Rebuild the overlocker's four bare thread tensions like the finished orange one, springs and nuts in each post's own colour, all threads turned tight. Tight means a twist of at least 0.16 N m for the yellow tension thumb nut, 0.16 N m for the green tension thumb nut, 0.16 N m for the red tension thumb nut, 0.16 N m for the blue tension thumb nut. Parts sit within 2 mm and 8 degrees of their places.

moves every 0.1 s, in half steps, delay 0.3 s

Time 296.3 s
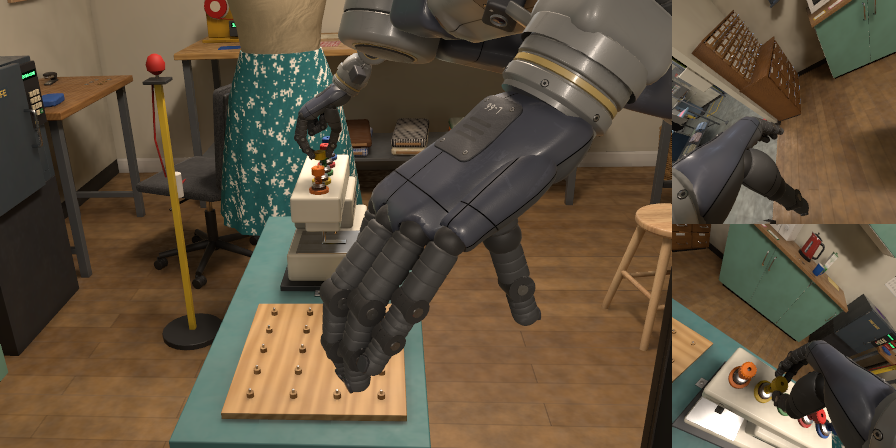C523 R487596578500600500400500508018t515530624i524562625m506563624r490542556l478542551e588522579 L512550334500600500595500531096t515512623i521394624m504394625r487393622l472396602e513512407

R503508497
R503508497
R501508498
R501508498
R504506499
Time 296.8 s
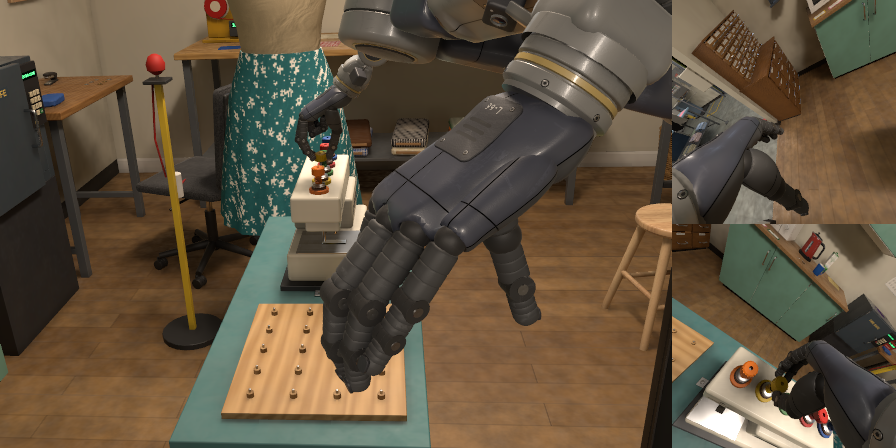C523 R488598578500600500400500508018t515530624i524562625m506563624r490542556l478542551e588523579 L512550334500600500595500531096t515512623i521394624m504394625r487393622l472396602e513512407

hold
hold
Rt503512497i498494498m500495498r500501500
Rt501504499i499498499m500498499
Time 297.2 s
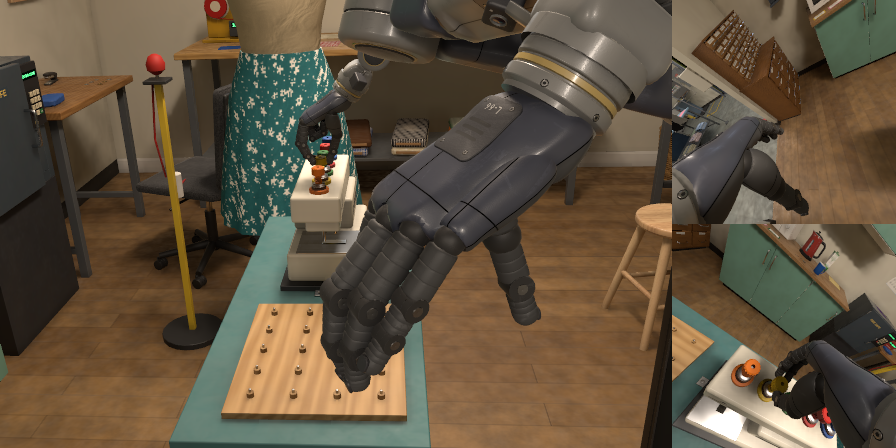C523 R488600578500600500400500508017t515530624i524562625m506563624r490542556l478542551e588524580 L512550334500600500595500531096t515512623i521394624m504394625r487393622l472396602e513512407

Rt500499500i500501500m500501500r500499500
Rt500498500i500502500m500502500r500499500
R501498498t500497500i500503500m500503500
Rm500502500
hold
Ri500502500r500500502l500499501
